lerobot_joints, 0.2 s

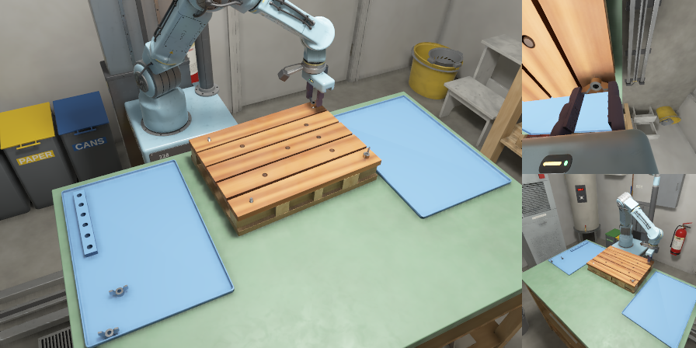R joints -21 34 51 108 -50 64 -26, 309 397 109, 0 0 -100, -99 -12 0, 38. Torso joints 488. Base. Camera 1234 -187 821, -66 30 -69, 41 91 0
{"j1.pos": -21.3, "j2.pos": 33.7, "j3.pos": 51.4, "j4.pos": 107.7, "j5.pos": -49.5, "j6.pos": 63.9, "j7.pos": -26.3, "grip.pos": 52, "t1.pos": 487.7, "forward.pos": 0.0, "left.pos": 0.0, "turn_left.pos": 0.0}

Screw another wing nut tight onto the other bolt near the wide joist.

{"j1.pos": -22.1, "j2.pos": 33.4, "j3.pos": 50.2, "j4.pos": 107.7, "j5.pos": -48.6, "j6.pos": 63.1, "j7.pos": -21.5, "grip.pos": 40, "t1.pos": 487.5, "forward.pos": 0.0, "left.pos": 0.2, "turn_left.pos": 0.0}
